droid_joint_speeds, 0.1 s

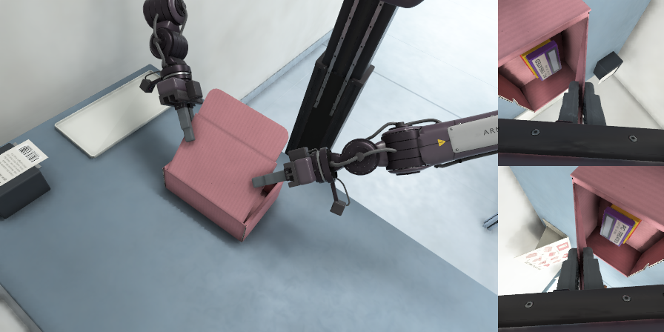R joints 24 68 -73 103 -2 9 -4, 448 -173 153, 50 68 -54, -76 3 -65, 6. L joints 51 47 -103 100 4 -5 3, 459 14 152, 42 -73 -54, 75 -5 66, 6. Torso joints 909. Base. Camera 853 140 732, -57 -23 -79, -52 84 13

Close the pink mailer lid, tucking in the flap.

[-0.34, -0.15, -0.12, -0.18, 0.75, 0.20, -0.57, 1.00, -0.41, -0.09, -0.13, -0.18, 0.89, 0.13, -0.79, 1.00, 0.001, 0.000, 0.000, 0.00]
